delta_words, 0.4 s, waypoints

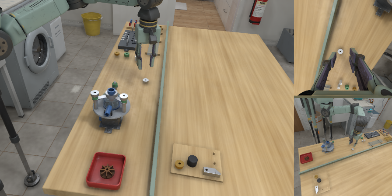R 22 453 828, 0 100 0, -97 0 -24, 38. Camera 1413, 4 60 80, 100 -6 0

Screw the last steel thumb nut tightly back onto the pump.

R right 6 down 59 away 24 ccw 27
